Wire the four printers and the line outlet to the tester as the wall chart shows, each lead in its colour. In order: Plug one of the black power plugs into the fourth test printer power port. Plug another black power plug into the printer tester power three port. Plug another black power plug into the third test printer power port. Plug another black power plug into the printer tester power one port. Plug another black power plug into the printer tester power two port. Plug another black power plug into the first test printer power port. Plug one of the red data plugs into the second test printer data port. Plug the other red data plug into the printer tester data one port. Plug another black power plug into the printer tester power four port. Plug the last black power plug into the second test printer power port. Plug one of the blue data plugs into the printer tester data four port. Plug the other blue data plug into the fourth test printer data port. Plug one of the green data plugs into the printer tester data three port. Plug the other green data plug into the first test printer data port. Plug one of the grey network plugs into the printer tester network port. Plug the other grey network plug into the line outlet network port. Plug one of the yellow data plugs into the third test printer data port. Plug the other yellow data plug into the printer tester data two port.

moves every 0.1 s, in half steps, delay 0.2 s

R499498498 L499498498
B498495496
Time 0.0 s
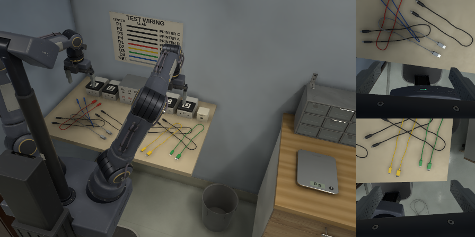C541 R499702512500600500597500475110e482646435 L393708547500600500597500475110e339644490

B492485487
B487476479
B487476479
B493485487
hold
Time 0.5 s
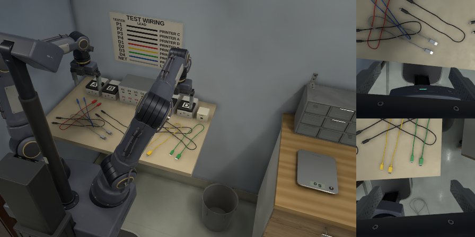C541 R506702504500600500596500471110e487646428 L401708542500600500596500471110e346644487

hold
hold
L502498494
hold
hold
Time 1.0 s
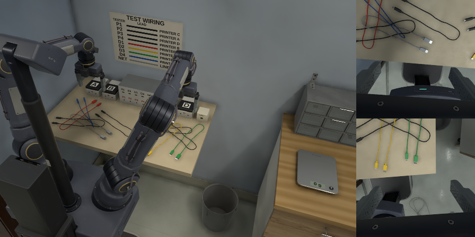C541 R511702499500600500595500469110e490646423 L407708540500600500595500469110e350644486

hold
R483504508502498499460 L486512492502496499460
R469512516507496498460 L471528484502492499460
R451520526511492497460 L452546479507484498460
R440526538516490496500 L439558473509478498500
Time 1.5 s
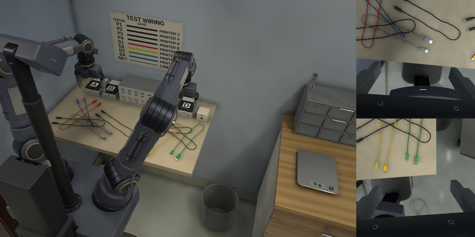C541 R509703500500600501595500470110e490646423 L406710538500600501596500471110e350643485

R428532545524486494460 L428570466513470497460
R418536550531482494460 L423578462515462498460
R411538552535478493460 L421578462515462500460
R412538555536478495461 L425574465515464500465
R417536552534480497500 L434564468512470501500
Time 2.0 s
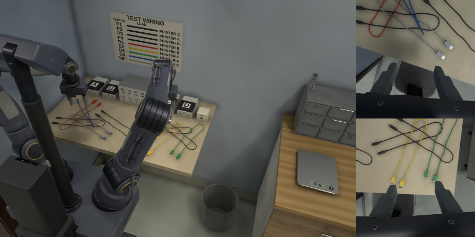C541 R491712512504598522599500483053e487645421 L388728530500599512600500498051e337643473

R420534549532482498500 L444554470510478501500
R430532543527484499500 L456544478506486502500
R440528538521488499500 L467534483502492501500
R450522530514492502500 L482518489
R461516522510494501500
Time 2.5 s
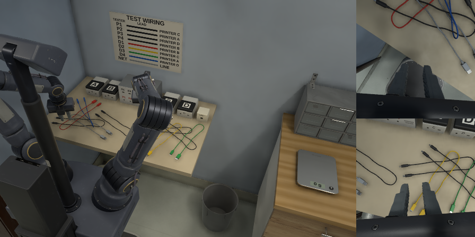C541 R471721524501588547600500499021e488645424 L373743523497598520598500519023e329644464

R478508511
hold
hold
hold
hold
R501498498
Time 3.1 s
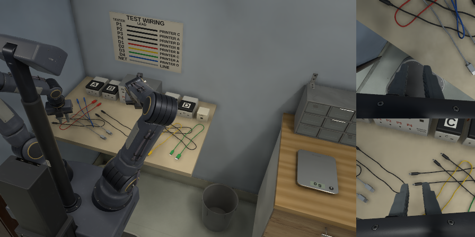C541 R463725529499585553600500503021e492647430 L371746522496598520598500520023e329644463

R503498497 L499498498
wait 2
R499498498
hold
R500500500500498500500
R508510508500496500500
R518524519498490499500e530518527
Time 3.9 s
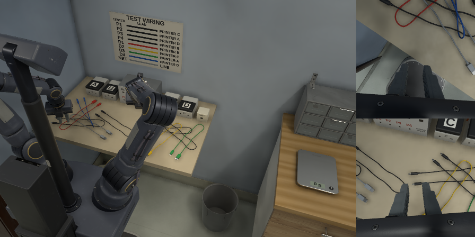C541 R463725529499585553600500503021e491647430 L371746522496598520598500520023e329644463

R528540533496482501500e548530544
R538554543496472501500e561544556
R546564552496460499500e575564566
R551570557494452498500e586588573
R554576562493446496500e587608578
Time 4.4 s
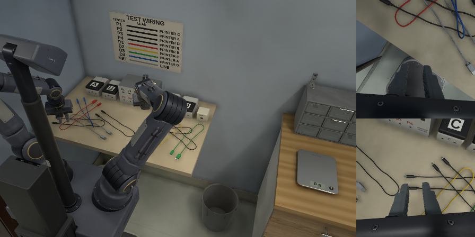C541 R469733536491586550599500517021e501653439 L371745522496598520598500520023e329644463

R550576561493446496500
R547572554495452496500
R541562546497458495500
R535554541497468495500
R528546535499478496500
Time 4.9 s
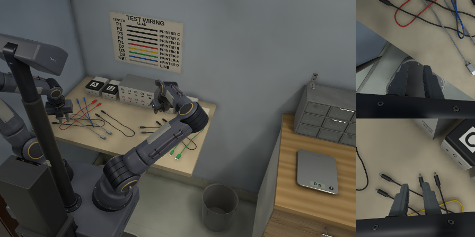C541 R482752551474589537583501556021e521681459 L371746522496598520598500520023e328644463

R520536524499486498500
R514526516
R506514508501498498500
R502504501
hold
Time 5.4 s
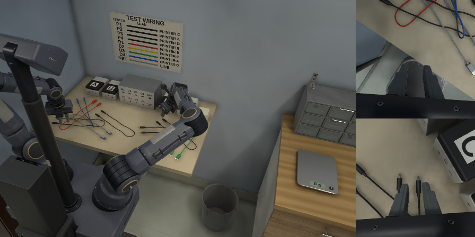C541 R490765561468591528567501574021e522695469 L371745522496598520598500520023e328644463

hold
hold
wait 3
R499514498502504501500
R497532497502508501500
R499540498500508500500
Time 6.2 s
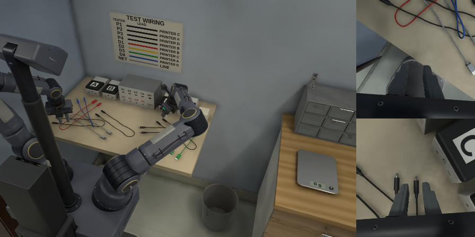C541 R491766562469591528567500574021e522695470 L371745522496598520598500520023e328644463

R498538499500506500500
R498530499500504500500e505522505
R499520498
hold
R499502498
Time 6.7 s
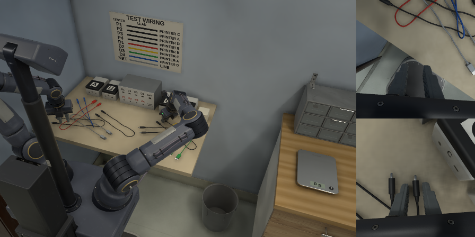C541 R490776561470591530571500570021e523699470 L371745522496598520598500520023e328644463

hold
R501502498500500500479
hold
hold
hold
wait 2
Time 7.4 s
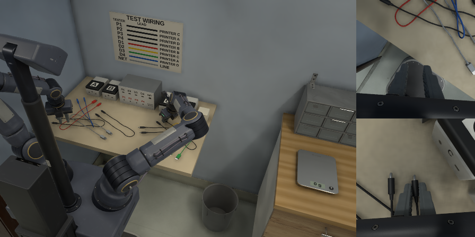C541 R490776561470590530571500570010e524700470 L371745522496598520598500520023e329644463

hold
hold
R501486498
R502468499500504500500
R506452500500524500500 L499498498502500501500
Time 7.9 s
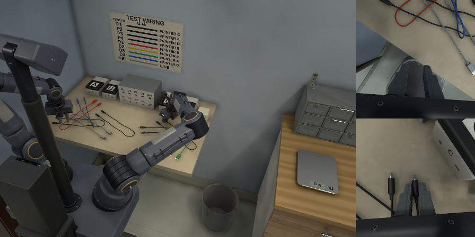C541 R490776561470590530571500570009e524700470 L371746522496598520598500520023e329644463

R513448499500546500500
R523454498500564500500
R534464497500572500500
R540478496500574500500e464438494
R545490496500572500500e464452503
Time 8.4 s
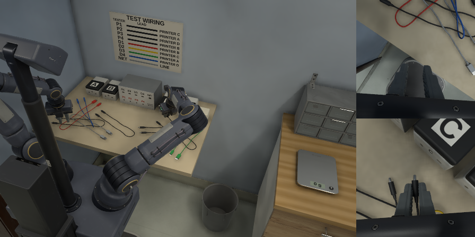C541 R494766561481591538589500545009e520687467 L371745522496598521598500520023e328644462

R545502494500568500500e464464511
R543510495500562500500e468476518
R531524502500544500500
R520532510500528500500
R511532513
